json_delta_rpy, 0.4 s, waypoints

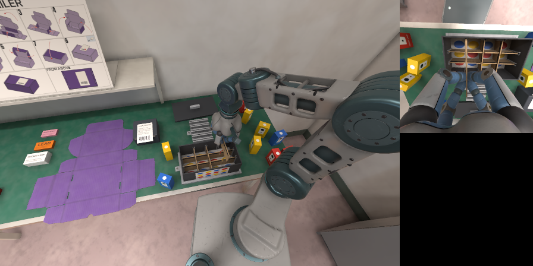R 375 117 177, 0 0 -100, 44 90 0, 4, tips 0 -11 156, 12 0 156, 0 12 156, -11 0 157. Base. Head 6 56. Camera 11 171 743, 56 6 -83, 11 -99 0

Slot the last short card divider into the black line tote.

{"arm": {"position": {"x": -1.3, "y": -2.3, "z": -44.8}, "rotation": {"roll": 0.0, "pitch": 0.3, "yaw": -1.8}, "grip": 0.00, "thumb": {"thumb_x": 0.0, "thumb_y": 15.9, "thumb_z": -9.8}, "index": {"index_x": -24.3, "index_y": 0.0, "index_z": -15.9}, "middle": {"middle_x": 0.0, "middle_y": -23.6, "middle_z": -15.2}, "ring": {"ring_x": 25.5, "ring_y": 0.0, "ring_z": -17.1}}}
